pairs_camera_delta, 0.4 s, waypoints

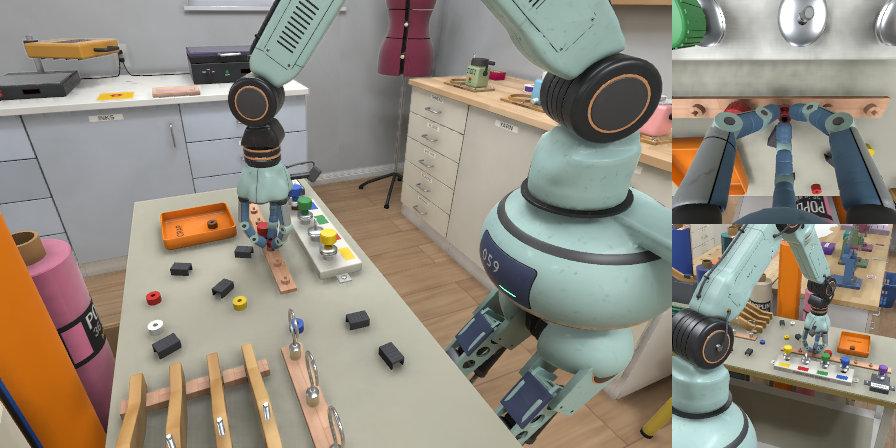R -122 26 717, -1 87 50, -15 49 -86, 12, tips 0 -14 147, 13 8 147, -11 7 147. Base. Camera 412, 1 -87 -50

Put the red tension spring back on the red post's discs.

position x=+0 y=-5 z=-3 rotation rx=-0.2 ry=+0.4 rz=+0.4 grip=-12 thumb thumb_x=+0 thumb_y=+8 thumb_z=-4 index index_x=-10 index_y=-5 index_z=-5 middle middle_x=+10 middle_y=-6 middle_z=-6 | base forward=+0 left=+0 turn_left=+0.0
